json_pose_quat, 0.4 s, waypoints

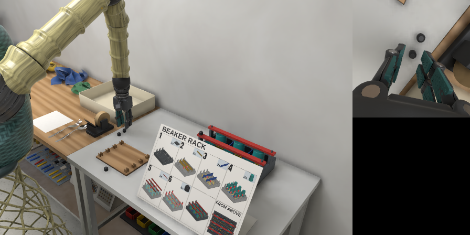R 625 57 54, 0 0 -100, -48 88 0, 34. Camera -37 -1252 926, 52 69 -50, 80 -59 2
{"arm": {"position": [0.625, 0.057, 0.054], "rotation": [0.001, 0.247, -0.969, 0.002], "gripper": 0.034}}

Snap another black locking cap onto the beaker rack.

{"arm": {"position": [0.624, 0.059, 0.022]}}
